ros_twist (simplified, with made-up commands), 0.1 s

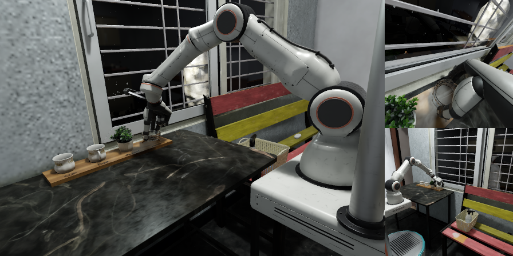R 841 89 360, 20 16 -97, 62 -79 0, 88, tips 21 11 177, 33 121 178, 9 121 178, -14 61 79, -31 59 72. Base. Camera -154 637 716, 74 -60 -29, -64 -76 -6

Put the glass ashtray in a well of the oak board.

twist: {linear: {x: 0.005, y: 0.001, z: -0.023}, angular: {x: 0.00, y: 0.00, z: 0.00}}
gripper: {position: 0.074}
thumb: {thumb_x: 0.000, thumb_y: 0.000, thumb_z: 0.000}
index: {index_x: 0.000, index_y: 0.000, index_z: 0.000}
middle: {middle_x: 0.000, middle_y: 0.000, middle_z: 0.000}
ring: {ring_x: 0.000, ring_y: 0.000, ring_z: 0.000}
little: {little_x: 0.000, little_y: 0.000, little_z: 0.000}
cmd_vel: {linear: {x: 0.000, y: 0.000}, angular: {z: 0.00}}
